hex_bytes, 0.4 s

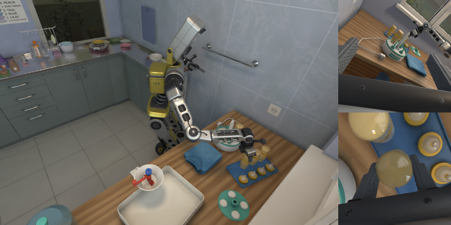R 509 885 701, 33 94 5, 16 0 -99, 48. L 282 683 1455, 57 7 -82, -74 -40 -54, 110. Base. Camera 988, 2 62 78, 100 -3 0

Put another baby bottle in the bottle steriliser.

8E67A755081A8027AEA77800800800800800800000800800800
